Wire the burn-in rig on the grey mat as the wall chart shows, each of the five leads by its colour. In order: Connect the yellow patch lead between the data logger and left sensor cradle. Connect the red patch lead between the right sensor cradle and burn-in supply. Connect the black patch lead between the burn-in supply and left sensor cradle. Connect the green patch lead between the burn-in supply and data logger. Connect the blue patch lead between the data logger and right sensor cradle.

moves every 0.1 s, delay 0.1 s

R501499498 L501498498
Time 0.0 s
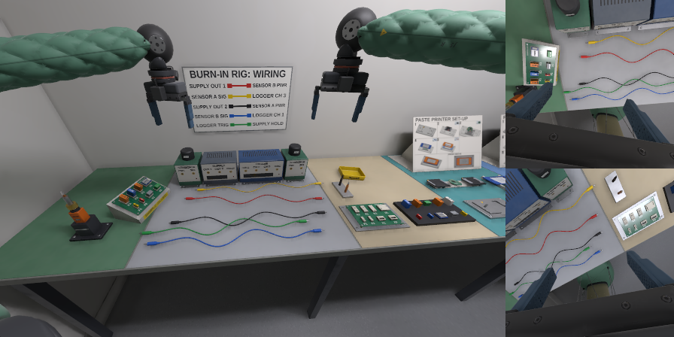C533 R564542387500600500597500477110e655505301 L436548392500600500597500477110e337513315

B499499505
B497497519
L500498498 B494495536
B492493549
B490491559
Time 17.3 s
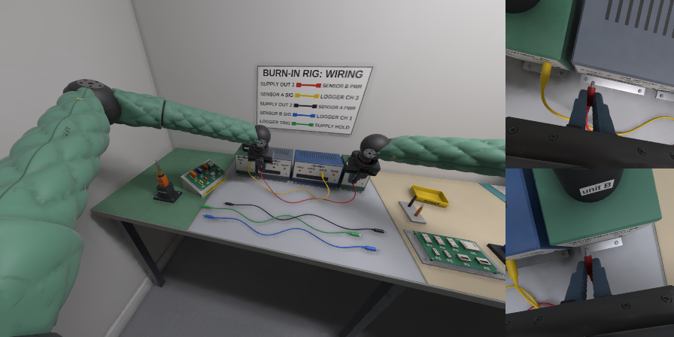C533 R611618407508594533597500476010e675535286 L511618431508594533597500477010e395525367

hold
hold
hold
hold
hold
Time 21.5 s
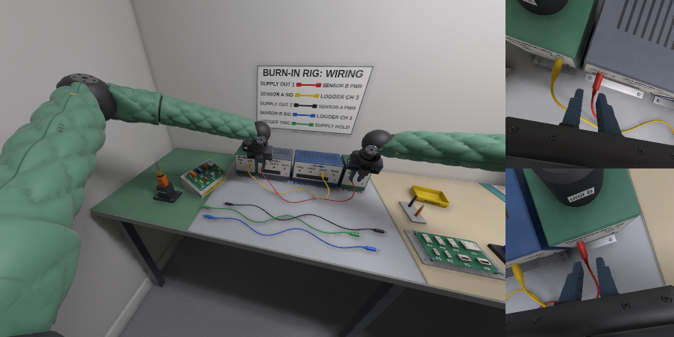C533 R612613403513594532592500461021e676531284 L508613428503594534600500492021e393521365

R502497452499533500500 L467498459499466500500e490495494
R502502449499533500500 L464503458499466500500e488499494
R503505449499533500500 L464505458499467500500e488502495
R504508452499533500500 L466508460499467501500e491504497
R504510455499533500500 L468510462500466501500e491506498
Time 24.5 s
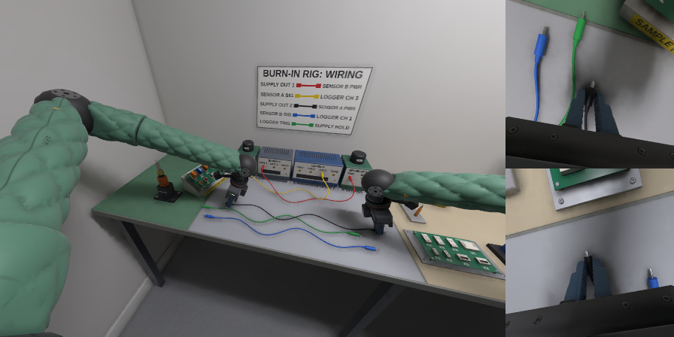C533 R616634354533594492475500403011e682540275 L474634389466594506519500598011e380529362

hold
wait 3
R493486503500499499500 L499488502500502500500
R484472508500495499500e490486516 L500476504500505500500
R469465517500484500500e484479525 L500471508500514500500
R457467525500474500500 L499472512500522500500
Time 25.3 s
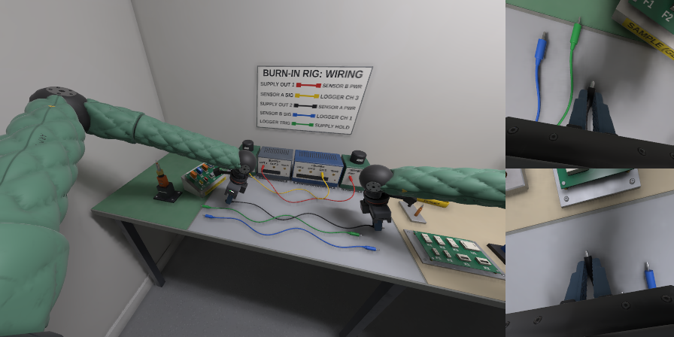C533 R611627357534594494482500402010e679534280 L474628390467594508525500597010e378526360

R448472531500471500500 L500475517500526500500e495489495
R444479535500472500500 L501478521501527500500e496491496
R444485536500474500500 L502482524501527500500e497496497
R445489536501477500500 L503485526500527500500e496499497
R445490537501478501500 L504487528500527500500e496501498
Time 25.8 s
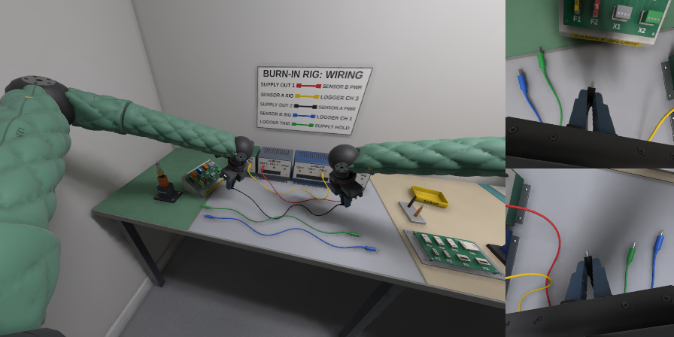C533 R585616373533594509528499404010e666528298 L475618400474594522565500576010e375522357

R445492538500478501500 L504490529500527500500e496502499
R447494538501478500500 L504493529500527500500e499504501
R446496540501477500500 L505495530501527500500e500506502
R447498542501477501500 L506497531501527499500e500510503
R450500542501477501500 L506500530500527500500e501510504
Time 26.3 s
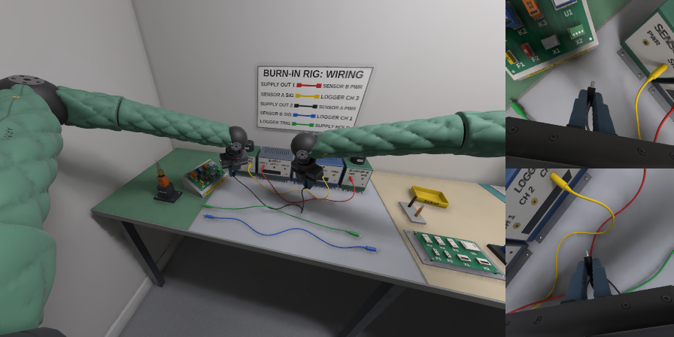C533 R555613395526594522566499425010e644525320 L478613416488594532594500534010e372522354

R452503544501474500500 L507502529500527500500e504512506
R456504545501473500500 L507503527501526500500e504512506
R465505541501474501500 L506504523501523500500e506511507
R476505534501477501500 L506505519500518500500e508511508
R488505526501486501500 L506504515500510500500e510510509
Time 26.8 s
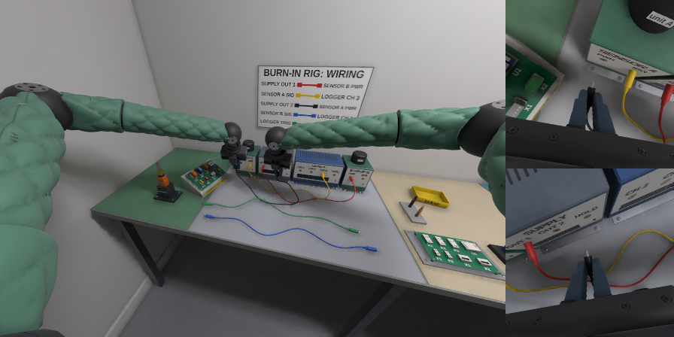C533 R529615418513594531593499464010e625530334 L481616432505594534599500485010e372526355

R497505518 L504503512e511508509
R502502510 L502501506
R502500502500500500500 L501500501
hold
hold
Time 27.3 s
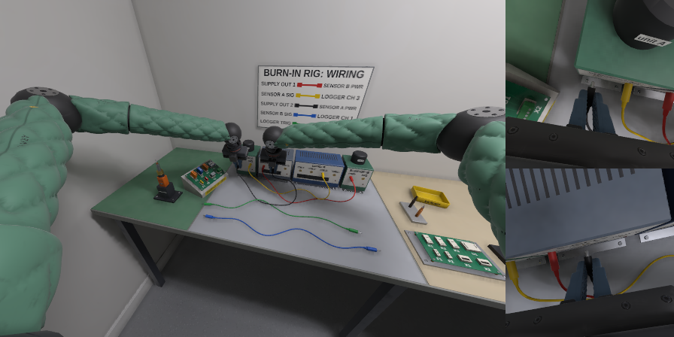C533 R525618428508594533597500477010e620534336 L482618438508594533597500477010e374528357

hold
hold
L502498498
R502498498
L502497498
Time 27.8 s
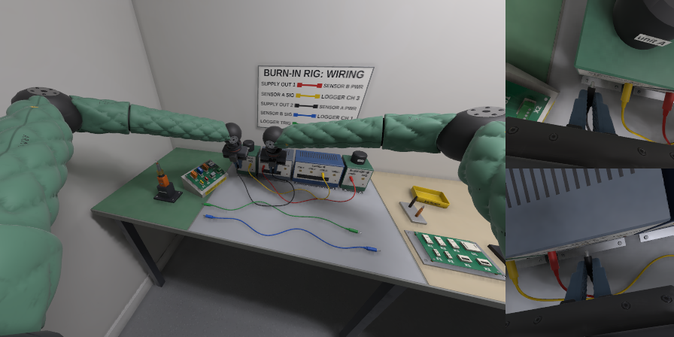C533 R525618428508594533597500476010e620534337 L483618438508594533597500477010e374528357

hold
hold
R501499499
R501499500 L501499500
R502498502 L501499502
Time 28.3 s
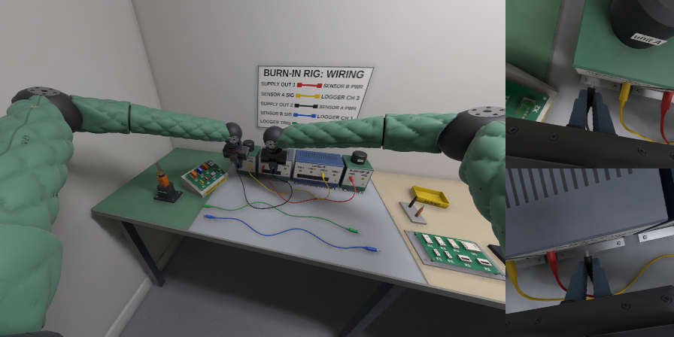C533 R526618427508594533597500476010e621534336 L483618438508594533597500477010e374528357

R502498503 L501498503
R502498503 L502498504
R502498504 L502498504
R502498504 L502498504
R501499503 L502498504
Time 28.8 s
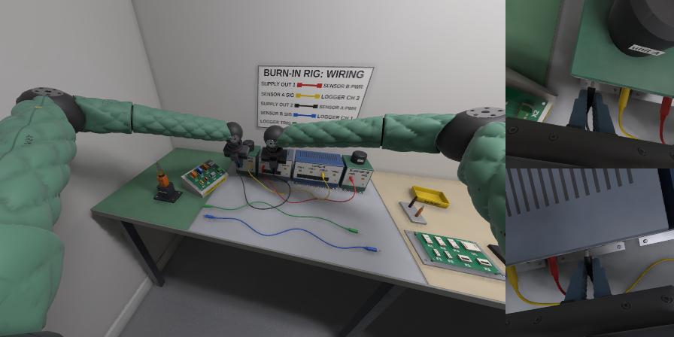C533 R527618430508594533597500476010e620534337 L483618440508594533597500477010e376528358

R502499504 L502498504
R503499505 L502498506
R503499506501500500500 L503498507
R503499507 L503498508
R503499507 L503498510
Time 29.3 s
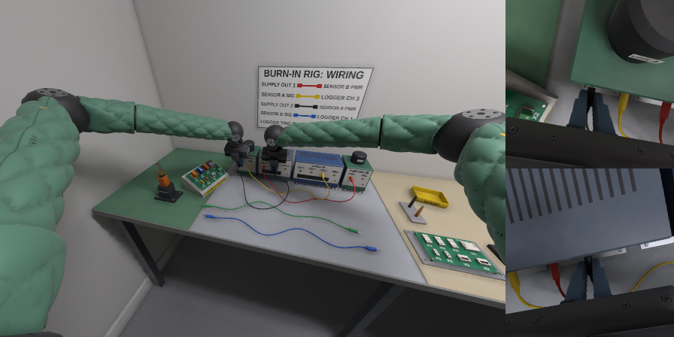C533 R527618432508594532597500477010e620535338 L484618442507595531597500477010e378529360

R503499506 L503498510
R503498506
hold
hold
R502498501 L501498501e502500501
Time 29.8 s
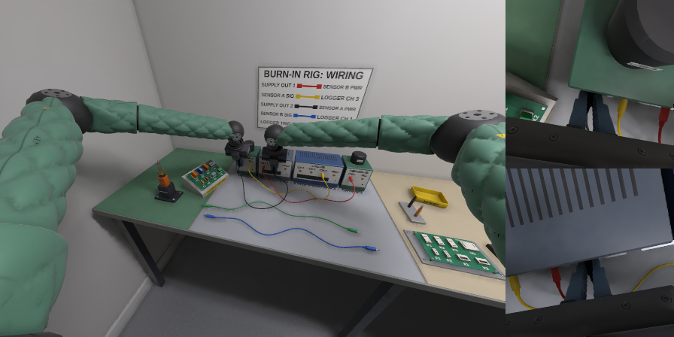C533 R527618434508595531597500477010e619536339 L484618444507595531597500477010e379529361

R501498497 L500497497
L500497496
R501498497
L501497497
hold
